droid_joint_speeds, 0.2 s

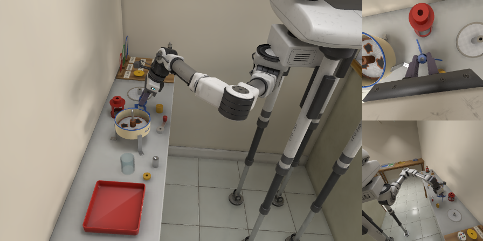R joints -61 101 86 123 101 75 -66, 735 -15 94, 43 -1 -90, -1 -100 1, 21. Torso joints 576. Camera 684 980 801, -9 -77 -63, -100 6 7

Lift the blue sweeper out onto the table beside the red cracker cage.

[0.00, -0.10, 0.15, 0.02, 0.16, -0.10, 0.03, 0.90, 0.000]
